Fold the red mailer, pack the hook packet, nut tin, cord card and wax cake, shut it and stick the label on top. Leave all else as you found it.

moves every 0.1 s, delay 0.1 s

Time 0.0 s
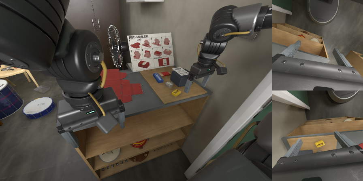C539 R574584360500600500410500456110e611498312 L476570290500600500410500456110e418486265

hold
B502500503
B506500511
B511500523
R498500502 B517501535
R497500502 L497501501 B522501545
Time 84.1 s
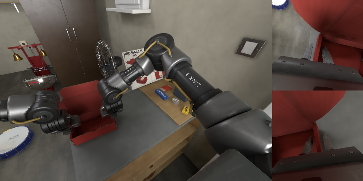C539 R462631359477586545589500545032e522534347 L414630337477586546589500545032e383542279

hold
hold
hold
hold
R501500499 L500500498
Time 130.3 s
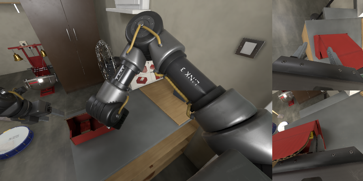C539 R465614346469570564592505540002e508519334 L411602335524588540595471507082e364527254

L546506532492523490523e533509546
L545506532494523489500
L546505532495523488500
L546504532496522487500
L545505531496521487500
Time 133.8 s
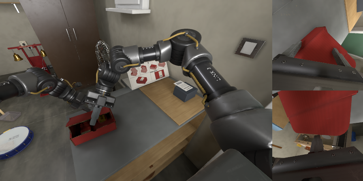C539 R455596316470572438587547512000e542531351 L442617354561579506575444465105e391544285

R498501504480500490500 L500502497
R497504505483500491500 L499502499
R498507502
R500509499499500500500
R501510498505500502500
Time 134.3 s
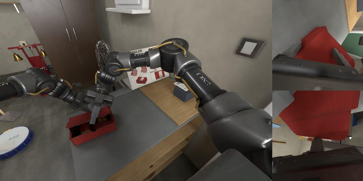C539 R455597317478558422593538502000e535539352 L442617354561579506576444465105e391544285

R501510499508500503500
R501511500510500504500
R501513500511500506500
R500514501512500506500
R500515502512501506500
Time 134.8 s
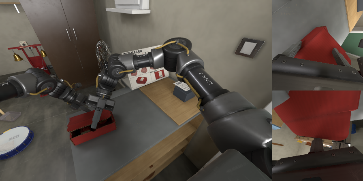C539 R455602316474567431589544509000e538537353 L442617354560579507576445465106e390544285

R499517503514501507500
R498519505516501508500e508493500
R497519507516501508500
R495518510515501507500
R493516514513501507500
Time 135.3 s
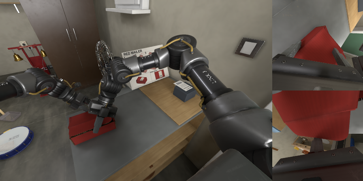C539 R455609315466577446585550518000e541535353 L441617354560580508576446464107e390543285

R491513518512501506500
R492511516513500506500
R492508515514501507500
R492507515516501509500
R492507516517501509500
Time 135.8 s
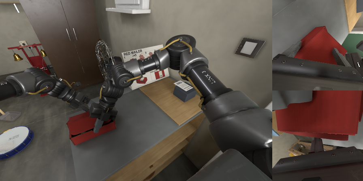C539 R453616321459583462580553529000e541536353 L441617354561579507576445465106e390543285

R493506516518501509500
R493504515518500509500
R493503514517500509500
R494502513516500509500e501499500
R496501509511501506500
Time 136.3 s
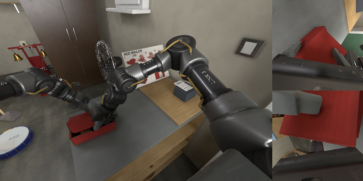C539 R450620327447584485572554544000e541536353 L442616354561579507575444465105e390543285

hold
R499498503
R499497502501500501500 L503505498
L503509498
L503513498
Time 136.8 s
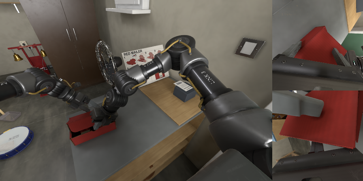C539 R449621328444583491571553547000e541536353 L442617354561579507575444465105e390543285

L502517498499500501500
L502519498
L502519499
L502516499
R501498499 L502516498
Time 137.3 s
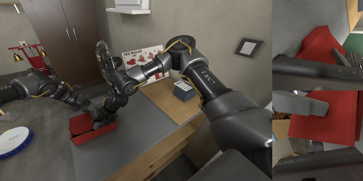C538 R449620328444582491570553547000e541536353 L442621354562578507575444465106e391546286

R503498494 L501515498
R507495486 L501512498
R510493481 L501509498
R508494485 L501506499
hold
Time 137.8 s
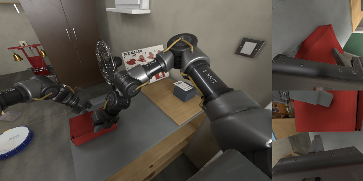C539 R452618322444582491570553547000e542534353 L442625354561579506575445465106e391549286

hold
hold
R517495499501500499500
R534489499501501497500e527483499 L500501499
R545486507503502494500e532475496 L499489501500498501500
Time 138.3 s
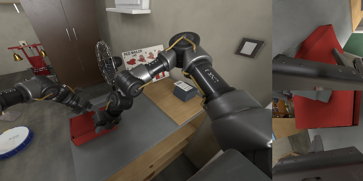C539 R459616321445583492571552547000e547531352 L442625353561579506575444465106e392549286

R545488517504503491500e528473493 L498474503500497501500
R540492526505503489500e524475493 L498458503500497500500
R535494530505503489500e520480493 L498455499500500502483
R522497522504502493500e512488495 L502470489505509510500
L505490479509518519460
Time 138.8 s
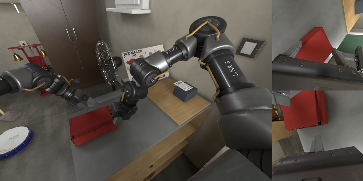C539 R476612331457590500580538547000e558522350 L442610354559580508577446466095e390540284

R502500502 L508502473510524524471
L506504472508526525460
L505503471506527525471
L506503472504527525468
L506502472502528525500
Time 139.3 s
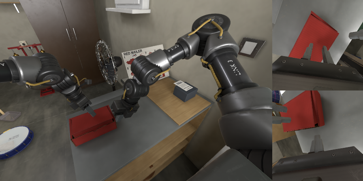C539 R477612333458591501580537547000e559520349 L445610339522598503566487426018e403518283

L506503473500527523500
L504512481499518515500
L502522491
L499525498500501501500
L499521500
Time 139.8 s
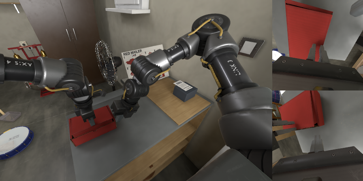C539 R477611333458591501580537547000e559520349 L446617332500600500547500411015e415515286

L499517500
L501514499
L500508500
L500504500
hold
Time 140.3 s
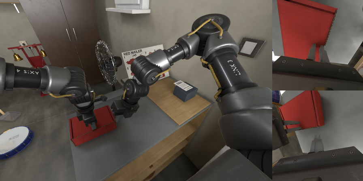C539 R477612333458591501580537547000e559520349 L446622332500600500547500412014e415519288

L500500500
L500491500
L500482500e504484494
L500483500e504486495
R500499499
hold
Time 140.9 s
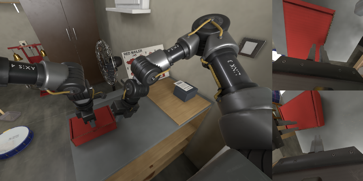C539 R477612332458591501580537547000e559520349 L446618332500600500547500412014e416515286

hold
hold
hold
L500499499
R500497499 L500497499
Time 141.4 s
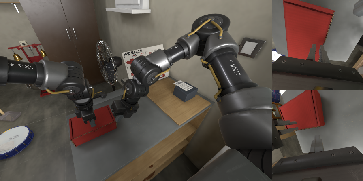C539 R477612332458591501580537547000e559520349 L446617332500600500547500412014e415515286

R500493500e500493500 L500492500e501493500
R500487500e500487501 L500487500e501487501
R500481500e499481501 L500481500e501481501
R500477499e500478500 L500478499e501478501
R500473499e501474499 L500473500e501475499
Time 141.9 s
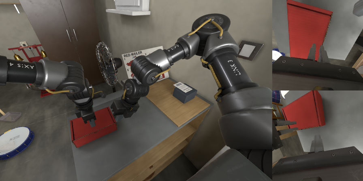C539 R477611332458591501580537547000e559520349 L446617331500600500547500412014e415514286

R500473500e501474499 L500472500e500475499
R500474500e501475499 L500473500e500476499
R500478500e500478500 L500478499e500479500
R500478500e500478500 L500478500e501478500
R500479500e500479501 L500479500e501479501
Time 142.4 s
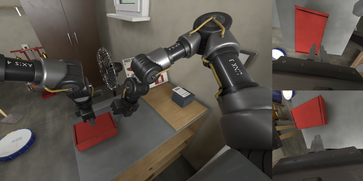C539 R477610333458591501580537547000e559519349 L446615332500600500547500412014e415513286

R500477500e500478500 L500478500e501478501
R500478499e500478500 L500479499e500479501
R500477499e500477500 L500477499e500478500
R500478499e499478500 L500478500e500478501
R500477500e500477500 L500477500e501477501
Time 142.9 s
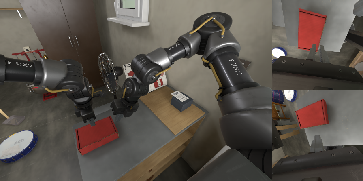C539 R477610332458591501580537547000e559519349 L446616331500600500547500412014e415513286

R500477500e500477500 L500477500e501477501
R500477500e500477500 L500476500e501477500
R500477500e500477500 L500477500e500478500
R500478500e500478500 L500477500e500478501
R500477500e500478500 L500478499e500478501
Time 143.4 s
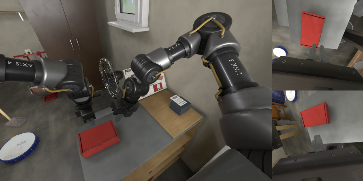C539 R477610332458591501580537547000e559519348 L446616332500600500547500412014e415513285

R500476500e500477500 L500476500e501477500
R500478500e500477500 L500478500e501478500
R500478500e499478500 L500478500e501478500
R500480499e499479501 L500480499e500480501
R500482499e498481502 L500482500e500481502
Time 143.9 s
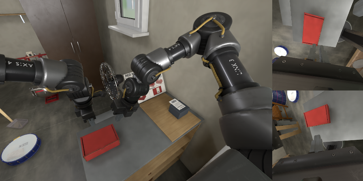C539 R477610333458591501580537547000e559518349 L446616332500600500547500412014e415512286

R500488500e498486502 L500487500e500486502
R500493500 L500493500
hold
hold
hold
